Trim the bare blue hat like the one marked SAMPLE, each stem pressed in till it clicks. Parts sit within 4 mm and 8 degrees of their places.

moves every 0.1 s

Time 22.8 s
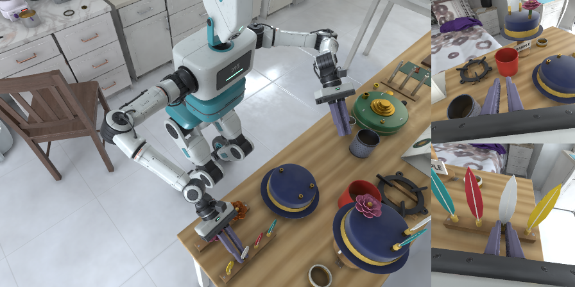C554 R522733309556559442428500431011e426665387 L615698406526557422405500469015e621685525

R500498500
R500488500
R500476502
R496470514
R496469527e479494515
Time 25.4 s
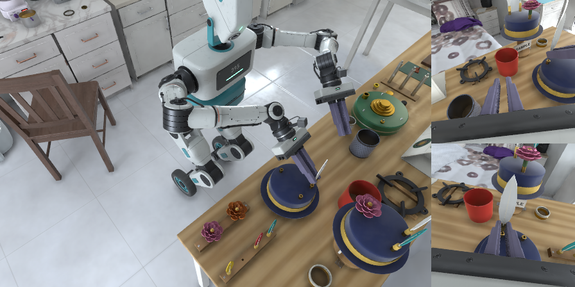C554 R583707365557559442428500430011e474652386 L615698406526557422405500469015e621685525

R499502499
R498504499
R499507500
R500509500
R500509500
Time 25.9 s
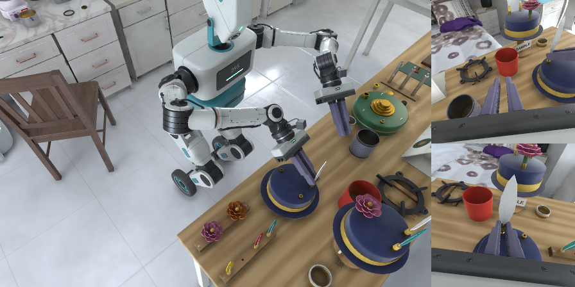C554 R583710364557559442428500430011e474653385 L615698406526557422405500469015e621685525

R500509500
R500509501
R500509501
R500511500
R500513500
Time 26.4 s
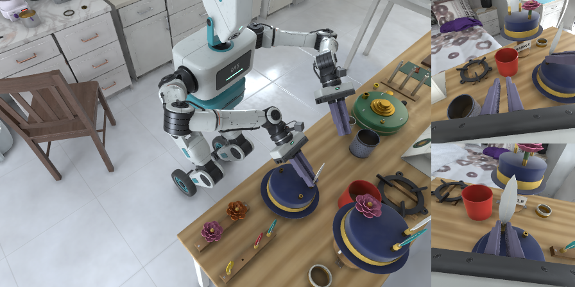C554 R583712365557557441428500430011e474654385 L615698406526557422405500469015e621685525

R500513500
R500512500
R500507500
R500503500
R500502500
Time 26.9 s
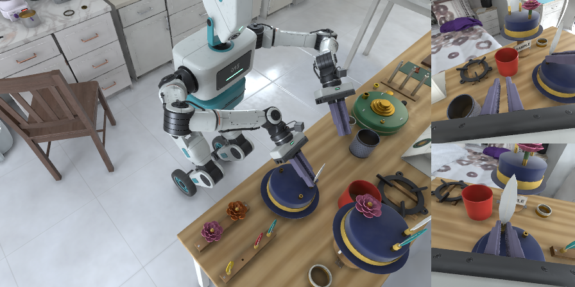C554 R583712365557558442428500430011e474654385 L615698406526557422405500469015e621685525

hold
hold
hold
R500502500501500501517
hold
hold
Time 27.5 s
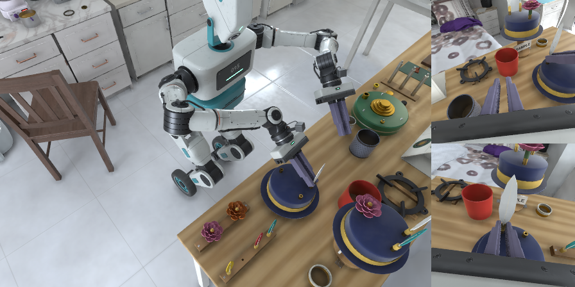C554 R583712364557559442428500430011e474653385 L615698406526557422405500469015e621685525

hold
hold
hold
R497495504
R490489510
R479486510
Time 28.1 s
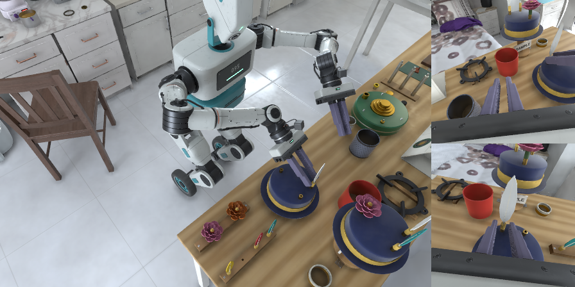C554 R581711367556559442429500430028e473652385 L615698405526557422405500469015e621685525

R465489503e465499496
R456494494e455506494
R454499487500501500500e451511495
R455505482
R457510476500501500500
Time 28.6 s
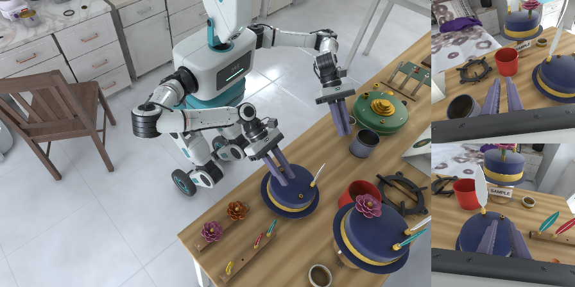C554 R559708363556559442428500431028e449656383 L615698406526557422405500469015e621685525

R462513472500502500500
R467518469
R471522466
R475525464500501501500
R484528464500502501500
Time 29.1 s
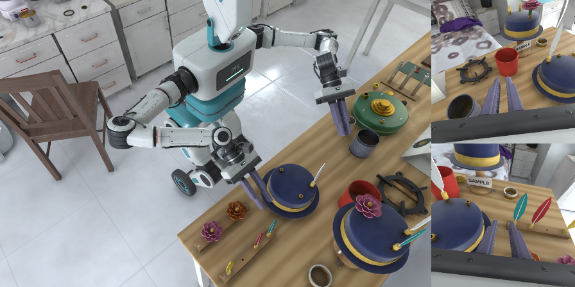C554 R542717348555559441427501432028e429669385 L615698406526557422405500469015e621685525

R495530464e501503498
R504528469e513493496
R511521477e521491494
R513515484e521494494
R511511489e518496495
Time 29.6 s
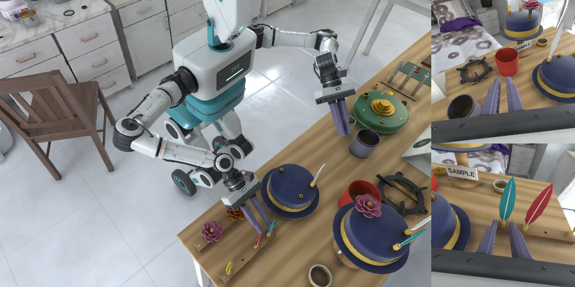C554 R543732331554559440426500433028e436668382 L615698406526557422405500469015e621685525

R507507493e511497497
Re505498499
hold
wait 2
R500500500500500500472
hold
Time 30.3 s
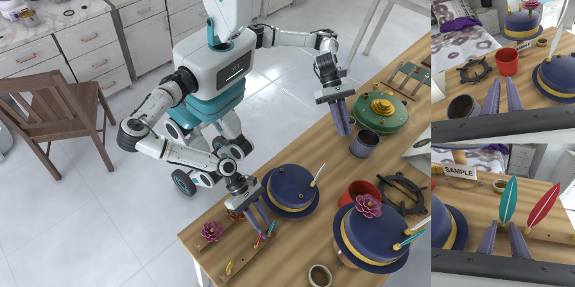C554 R545734329554559440426500433028e439667381 L615698405526557422405500469015e621685525

hold
hold
hold
hold
R500493500
R500481500
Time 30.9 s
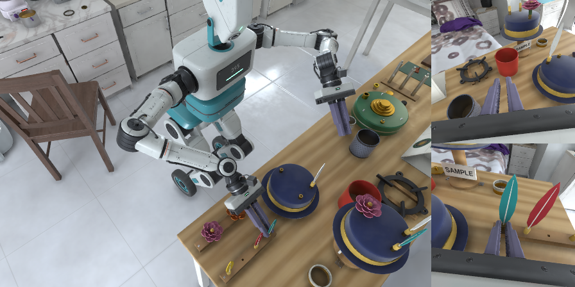C554 R545733329554559440426500433011e439667382 L615698405526557422405500469015e621685525

R498471508
R494466521
R501467530
R516471533
R529474532500499500500
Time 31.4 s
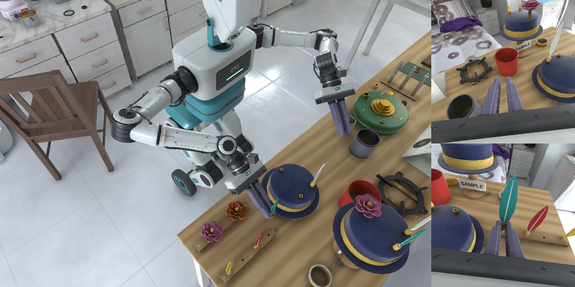C554 R545717339554559440426500433011e437659385 L615698406526557422405500469015e621685525

R535474530
R537478528
R540484525
R537493518
R530501509500499499500
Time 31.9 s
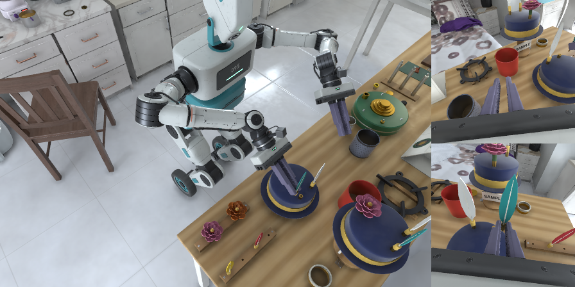C554 R567706354554559440426500432011e457647387 L615698406526557422405500469015e621685525

R520505503
R509503501
hold
hold
hold
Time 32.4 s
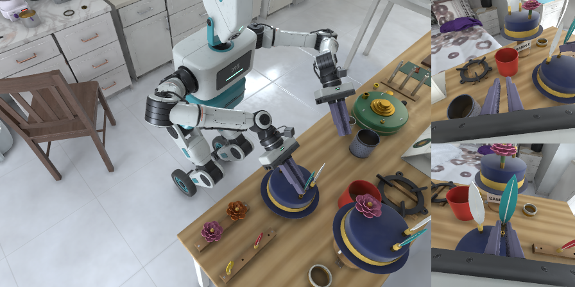C554 R572707355556559441427501432011e463647387 L615698406526557422405500469015e621685525

R499502499
R498504498
R498507499
R499509500
R500509500
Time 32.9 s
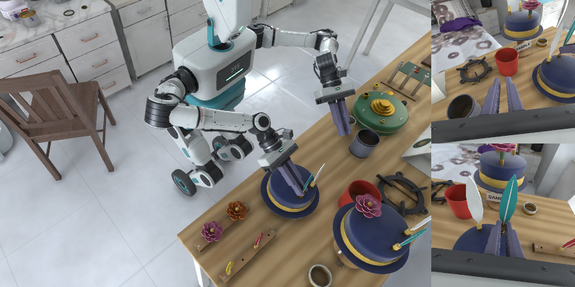C554 R571710355556559441427500432011e462648387 L615698406526557422405500469015e621685525

R500509500
R500509500
R500510500
R499511500
R499513500
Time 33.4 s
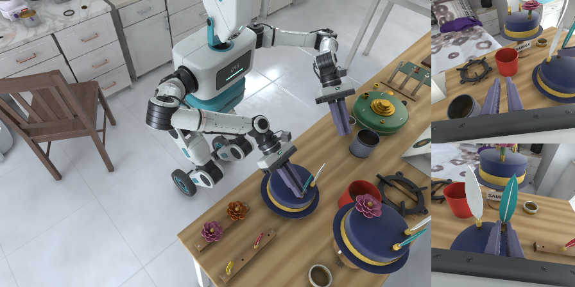C554 R571713355556557440427500432011e463649386 L615698406526557422405500469015e621685525

R499512499502500502500
hold
R499507500
R499503500
R499502500
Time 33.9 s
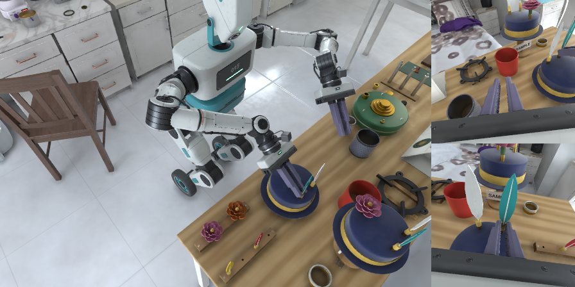C554 R571713355556558441427500432011e463649386 L615698406526557422405500469015e621685525

hold
hold
hold
R499501500501500501540
R499501500501500501540
R499501500500500501540
